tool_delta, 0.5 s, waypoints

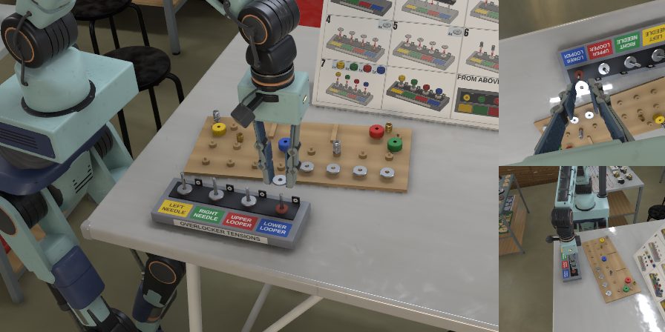R -12 769 923, 0 100 1, -94 0 34, 26. Base. Camera 870, -5 63 77, 100 8 0

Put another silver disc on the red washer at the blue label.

R511496500500500501494
